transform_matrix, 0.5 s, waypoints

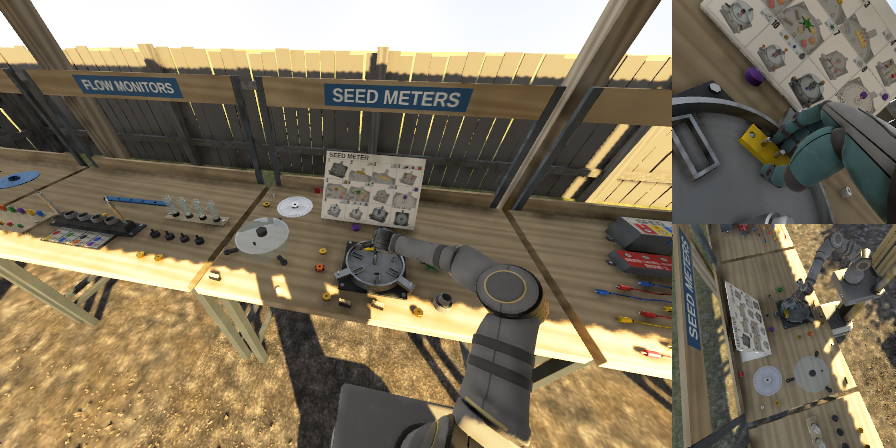R 628 134 38, 15 3 -99, 99 1 15, 25, tips 13 20 104, 20 58 106, 5 57 104. Base. Head 11 41. Camera 23 174 669, 74 14 -66, 18 -98 0
matrix: -0.015 0.989 0.145 0.628 1.000 0.011 0.027 0.134 0.025 0.146 -0.989 0.038; gripper: 0.025; thumb: 0.013 0.020 0.104; index: 0.020 0.058 0.106; middle: 0.005 0.057 0.104
base: 0.000 0.000 0.000
head: 0.186 0.716

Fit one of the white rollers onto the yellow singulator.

matrix: 0.084 0.989 0.121 0.650 0.996 -0.085 0.007 0.084 0.018 0.119 -0.993 0.117; gripper: 0.029; thumb: 0.013 0.019 0.105; index: 0.020 0.059 0.106; middle: 0.005 0.060 0.105
